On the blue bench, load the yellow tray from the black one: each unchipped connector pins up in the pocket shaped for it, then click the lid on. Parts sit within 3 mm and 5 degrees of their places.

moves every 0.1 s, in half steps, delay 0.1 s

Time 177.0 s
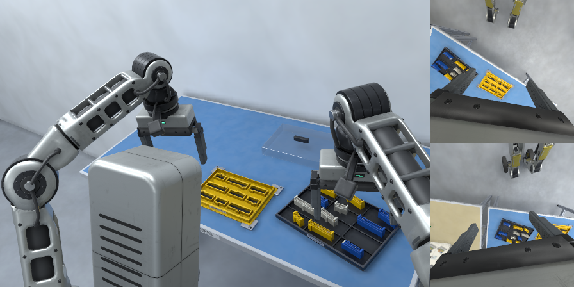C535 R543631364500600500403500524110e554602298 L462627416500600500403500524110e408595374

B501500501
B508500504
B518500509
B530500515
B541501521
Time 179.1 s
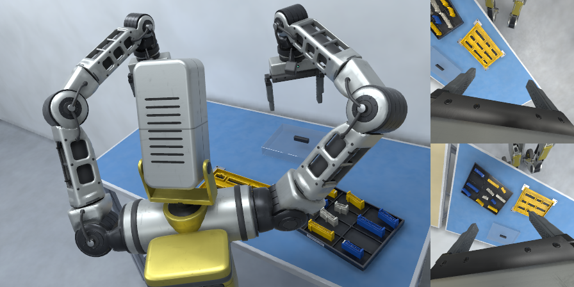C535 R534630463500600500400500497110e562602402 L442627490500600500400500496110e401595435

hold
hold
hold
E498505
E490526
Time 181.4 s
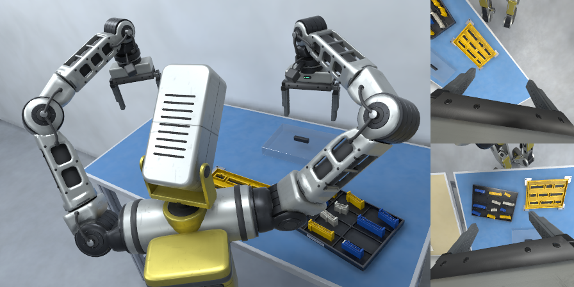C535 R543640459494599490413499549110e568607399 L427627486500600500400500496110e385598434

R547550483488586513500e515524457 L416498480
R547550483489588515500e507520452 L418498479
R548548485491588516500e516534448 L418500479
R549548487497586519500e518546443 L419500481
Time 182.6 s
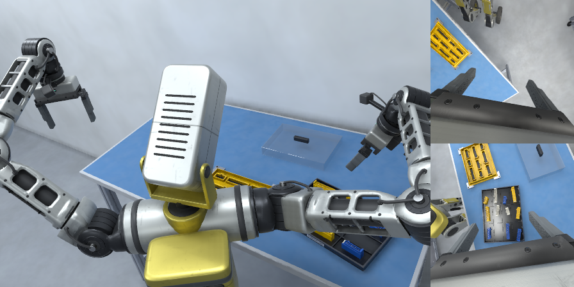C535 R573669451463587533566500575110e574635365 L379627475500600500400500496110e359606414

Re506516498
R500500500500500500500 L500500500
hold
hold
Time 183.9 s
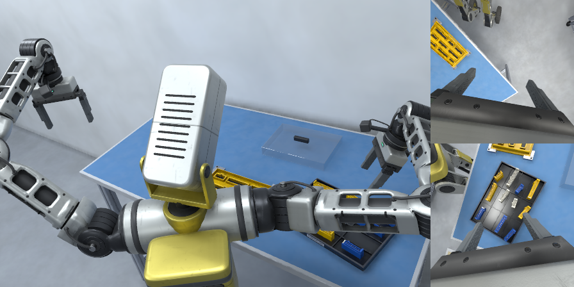C535 R579691448457590501502500600086e584645376 L378627475500600500400500496110e359606414

R526604483504404488500
R520594486505422491500
R510578487504446494500
R501552491503472497500
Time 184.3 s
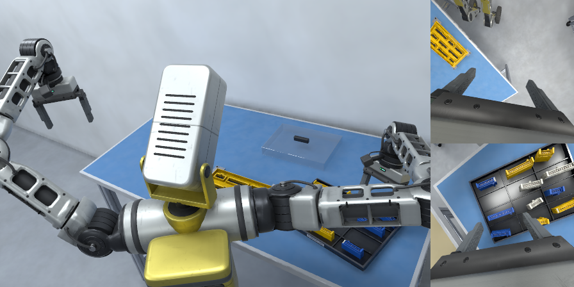C535 R583713445471593480442500582086e589649385 L378627475500600500400500496110e359606414

R498528494501490497500
R499512498
R498504501500500500500
hold
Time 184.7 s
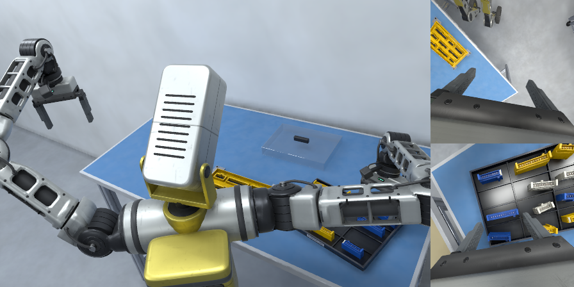C535 R583718444474594478435500576086e589650386 L378627475500600500400500496110e359606414

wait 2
R496514495
R490530491
R490536491
R491534493
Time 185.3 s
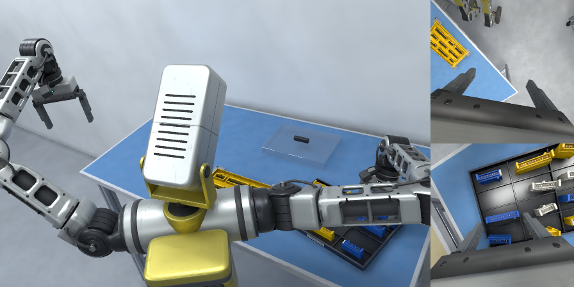C535 R582722443474594478435500576086e589649386 L378627475500600500400500496110e359606414

R491526495
R494518496
hold
hold
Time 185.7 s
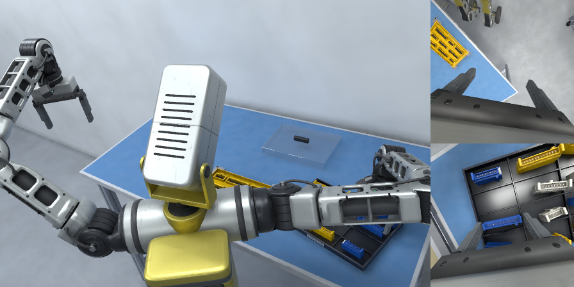C535 R580728442474594478436500576086e589649387 L378627475500600500400500496110e359606414

hold
R500500500500500500460
R500500500500500500460
R500500500500500500460
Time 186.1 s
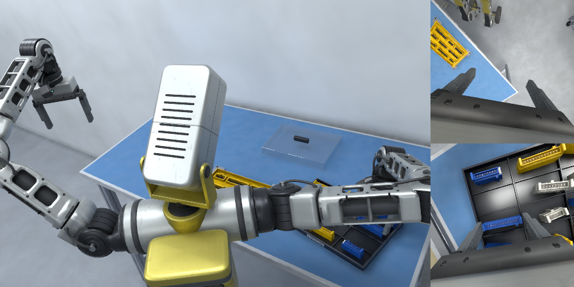C535 R580728442474594478436500576079e589649387 L378627475500600500400500496110e359606414

R500500500500500500490
R500488500500500500490
R502468499500500500490
R498446512500504500500e497502488
R493430531500514500500
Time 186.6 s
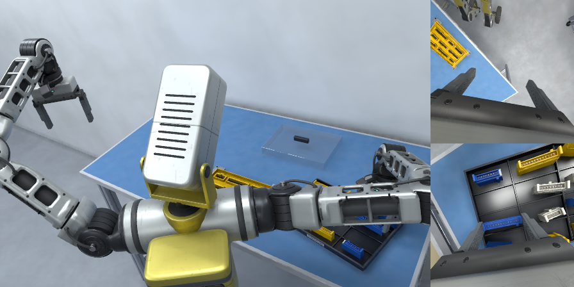C535 R580725442474594478435500576079e589649386 L378627475500600500400500496110e359606414

R483438561500532500500
R470460598500552500500
R458482622500566500500
R451494625500572500500
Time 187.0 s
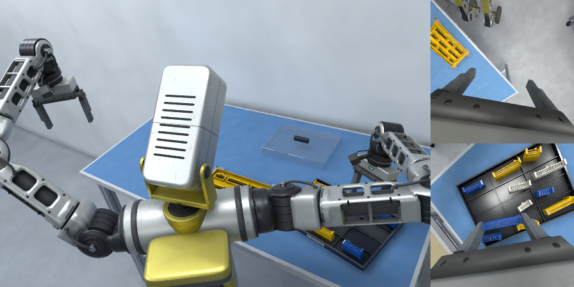C535 R577712455470594485455500589079e590652392 L378627475500600500400500496110e359606414

R443498622500576500500
R438500620502582499500
R429502614502586499500
R419500605502586499500
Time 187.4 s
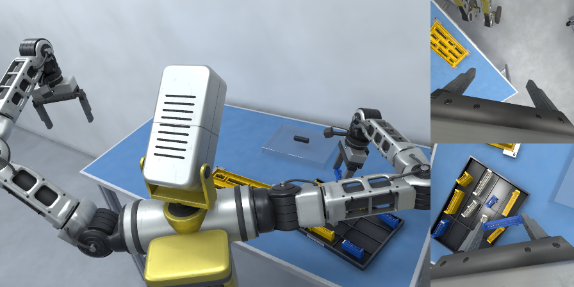C535 R565711482467594503511501599079e592659409 L378627475500600500400500496110e359606414

R410500594502586499500
R407500580502586499500e486522572
R406500566502584499500e477520578
R402498552502580499500e468526586
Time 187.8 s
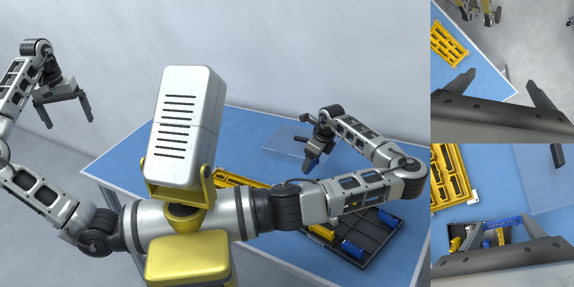C535 R546711502476594522569501572079e590666425 L378627475500600500400500496110e359606414

R397502539502578499500
R391500529502580499500
R384500518500582500500
R380500507501580502500
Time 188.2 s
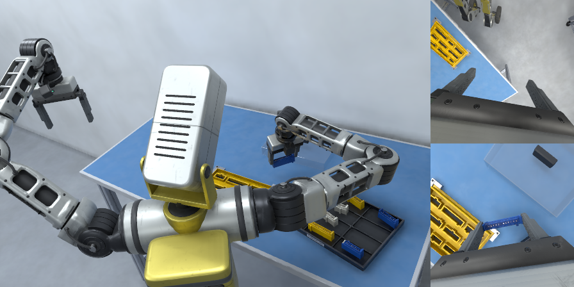C535 R524711512494594533598499520079e580672446 L378627475500600500400500496110e359606414

R378502497502576499500
R378510486500572500500e379500589
R385520481501566502500e384474572
R418536483501546502500e419468545
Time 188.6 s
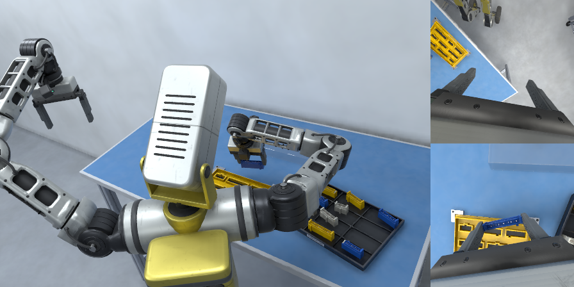C535 R497712511513594531593499463079e556675469 L378627475500600500400500496110e359606414

R457550489500526500500e454492520
R483544496e481510506
R495528498e496512500
R499512498e504506499
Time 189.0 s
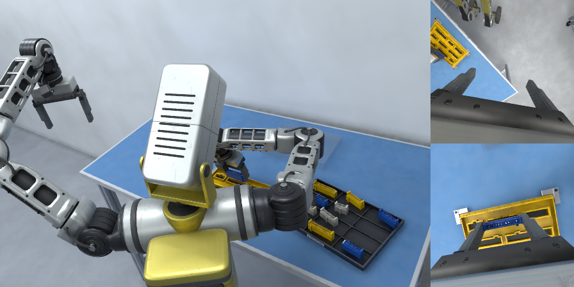C535 R485721509520594528582499443079e543672475 L378627475500600500400500496110e359606414

Re502502499
hold
hold
R500502500500502500500
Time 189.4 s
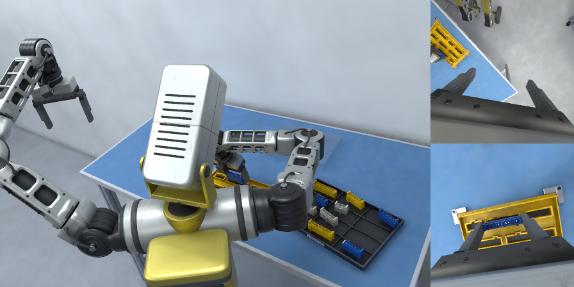C535 R485722509520594528582500443079e543673475 L378627475500600500400500496110e359606414

hold
hold
hold
R501508502
R499516503500502500500
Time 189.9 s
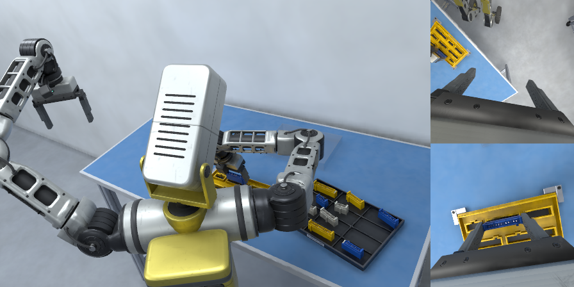C535 R485723509520594528582500442079e543673475 L378627475500600500400500496110e359606414

R499520503
R498520501
R500516500
R500512500
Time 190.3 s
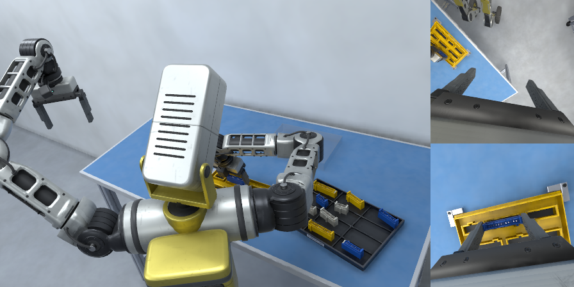C535 R485727509520594528581500441079e543675475 L378627475500600500400500496110e359606414

hold
hold
R500502500500500500500
hold
R500502500500500500510
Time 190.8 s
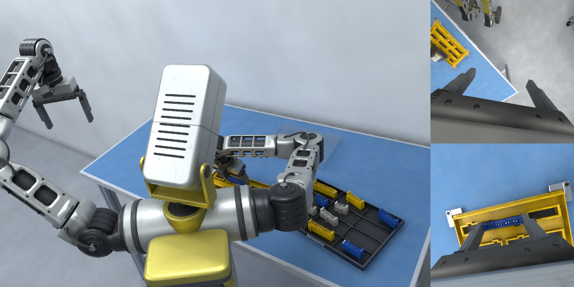C535 R485728509520594528581500441079e543676475 L378627475500600500400500496110e359606414

R500502500500500500507
R500496500
R499474498
R501450493500496500500
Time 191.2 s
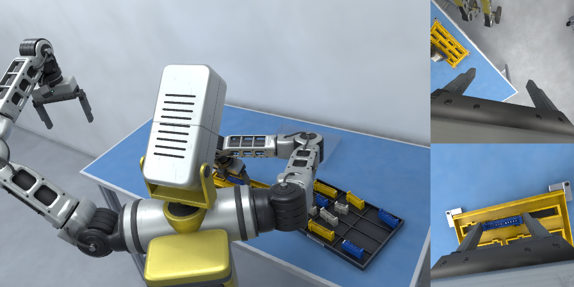C535 R485727509520594528581500441086e543676475 L378627475500600500400500496110e359606414

R516438476500472500500
R536438460500446500500
R553458449498426501500
R562480441498412501500
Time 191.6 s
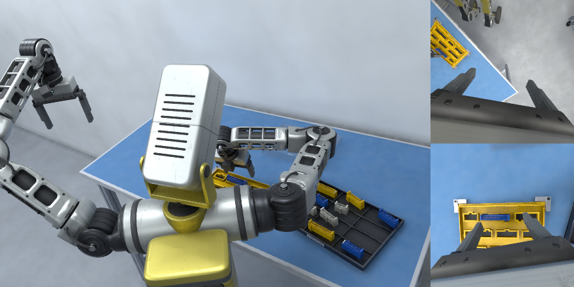C535 R490714503511594533594501466086e551670472 L378627475500600500400500496110e359606414

R565492437500406500500
R567498437499406498500
R565500437497408499500
R564498438498412501500
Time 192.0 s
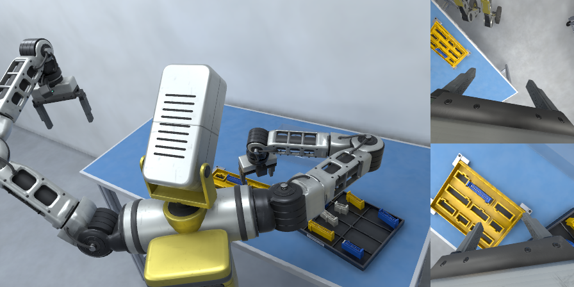C535 R504713489488594532594500535086e576667452 L378627475500600500400500496110e359606414

R562498439500416500500
R560498439500416500500
R561500441500416500500
R562498441500418500500
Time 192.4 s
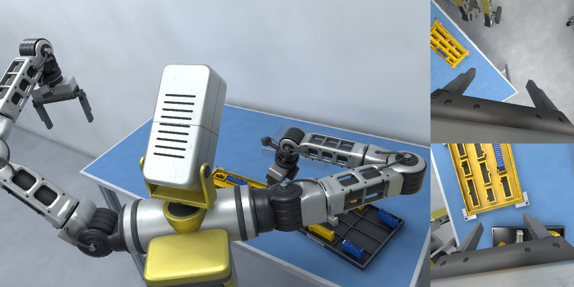C535 R518712476471594519554500584086e590664425 L378627475500600500400500496110e359606414

R565498437499416498500
R568498434499410498500
R574500432499406498500e502494441
R577506428500404500500e498500447
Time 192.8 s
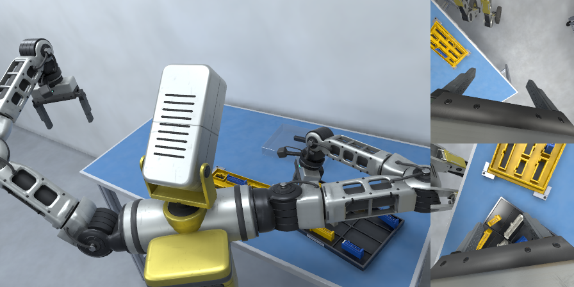C535 R532712461466594498492500600086e592660406 L378627475500600500400500496110e359606414

R571512431500410500500
R555522439499426498500
R540528454497446497500
R519526473499470498500
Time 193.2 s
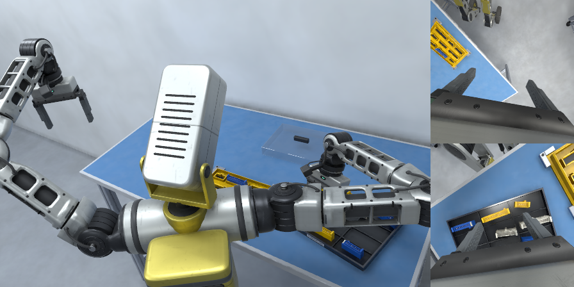C535 R546715447473594479437499578086e592659395 L378627475500600500400500496110e359606414

R506518489499488498500
R501508497
R498504501
hold
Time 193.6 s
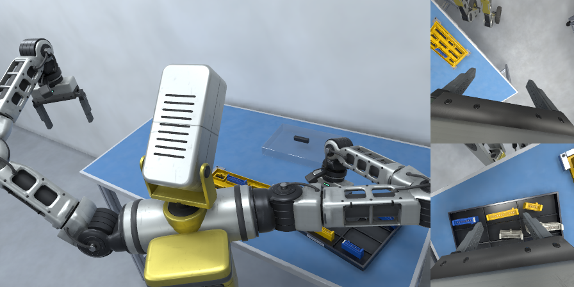C535 R547718445476594476430500571086e591658393 L378627475500600500400500496110e359606414

hold
hold
R496516495
R490530491
R489536489
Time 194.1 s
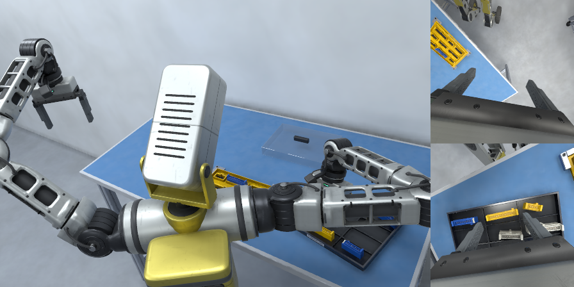C535 R547720445476594476430500571086e591658394 L378627475500600500400500496110e359606414

R492534490501500502500
R493526494
R496516495
R497508499
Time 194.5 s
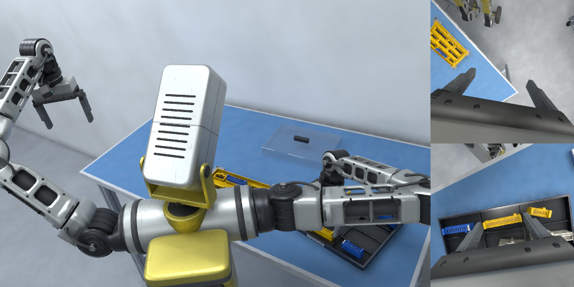C535 R545727443475594476430500571086e591658394 L378627475500600500400500496110e359606414

hold
R500500500
hold
R500500500500500500460
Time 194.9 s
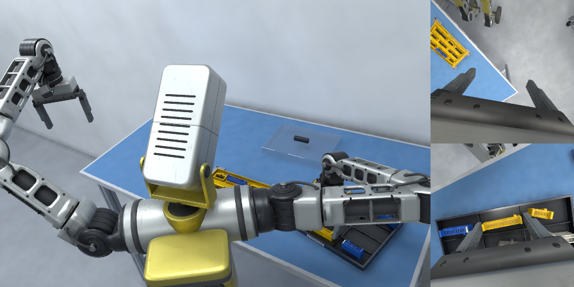C535 R544728442475594476430499571086e592658395 L378627475500600500400500496110e359606414

R500500500500500500460
R500500500500500500490
R500500500500500500490
R500496500500500500490
R500478500
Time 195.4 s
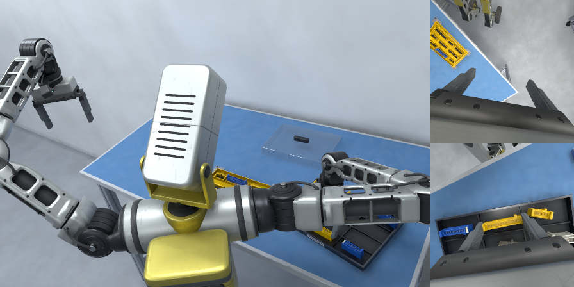C535 R544728442475594476430500571079e592658394 L378627475500600500400500496110e359606414

R501456504500502500500
R500438522500510500500
R500434548500522500500
R498450587498540501500
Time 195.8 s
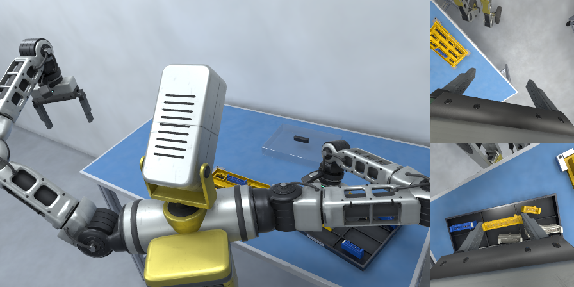C535 R544717446474594478434499575079e591658393 L378627475500600500400500496110e359606414

R495472618498556501500
R489488634500568500500
R482496634502574499500
R474498633502580499500
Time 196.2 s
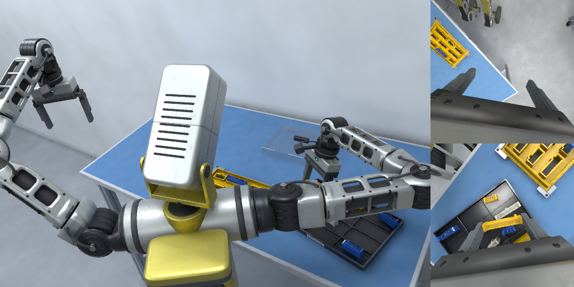C535 R543712471467594490473500596079e592661409 L378627475500600500400500496110e359606414

R463500633502586499500
R449502626502592499500e480508585
R438502613502596499500
R428500594502596499500
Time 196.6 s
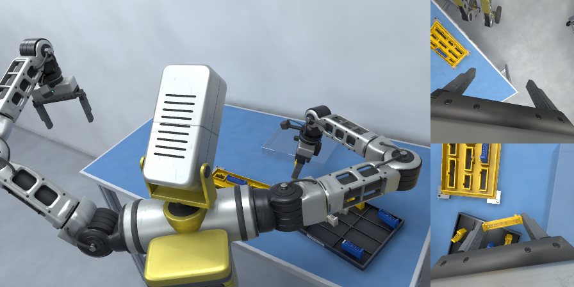C535 R534712499468594512537501593079e589664428 L378627475500600500400500496110e359606414

R418502576502592499500
R413502556502588499500
R405500538502584499500
R399500523502582499500
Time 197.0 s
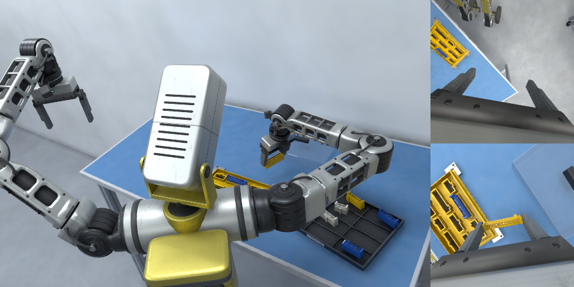C535 R516712514484594529588500548079e580665447 L378627475500600500400500496110e359606414

R392500509502582499500e408496593
R386502496502580499500e389494589
R383502482500578500500e376496582 Le500502500
R381506472501574502500e368500568
